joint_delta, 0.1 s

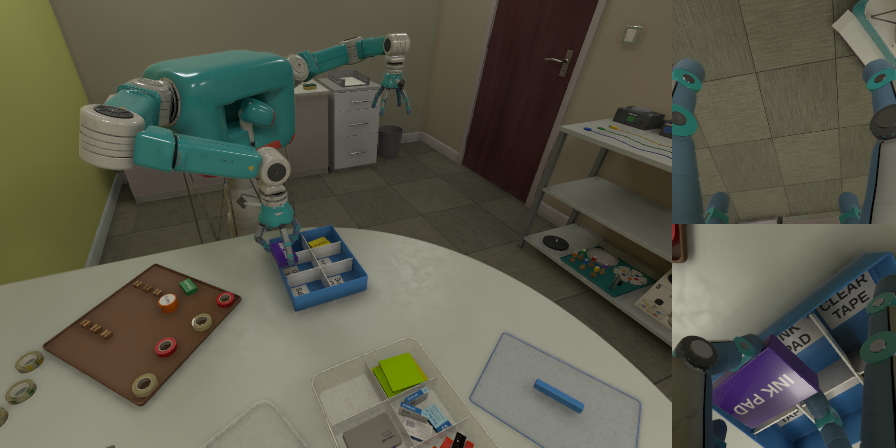R joints 83 63 -91 110 89 -70 -1, 430 -254 114, -1 0 -100, 44 90 -1, 45, tips 0 -28 123, 80 0 121, 0 30 123, -76 0 122. L joints 36 94 -19 113 101 -100 123, 364 455 275, 0 0 -100, 0 -100 0, 126, tips 0 73 123, 73 0 123, 0 -73 123, -73 0 123. Torso joints 423. Base. Camera 937 -741 645, -47 68 -56, 82 57 0

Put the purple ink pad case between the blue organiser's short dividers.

R508438510465501488571485t500509497i504500497m500486496r500500500 L500500500501501500501500 B500500500
